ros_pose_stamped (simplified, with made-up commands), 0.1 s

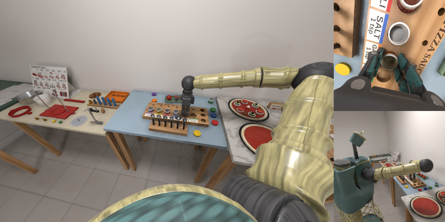R 620 -397 54, 0 0 -100, 82 -57 0, 39. Base. Head -24 41. Camera 127 -35 592, 69 -31 -66, -41 -91 0
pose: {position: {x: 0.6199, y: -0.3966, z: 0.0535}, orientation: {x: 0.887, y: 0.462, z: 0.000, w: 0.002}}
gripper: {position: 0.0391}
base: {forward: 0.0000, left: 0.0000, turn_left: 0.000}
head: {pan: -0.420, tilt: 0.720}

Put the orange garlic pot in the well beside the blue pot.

pose: {position: {x: 0.6200, y: -0.3972, z: 0.0531}, orientation: {x: 0.887, y: 0.462, z: 0.000, w: 0.003}}
gripper: {position: 0.0582}
head: {pan: -0.419, tilt: 0.720}
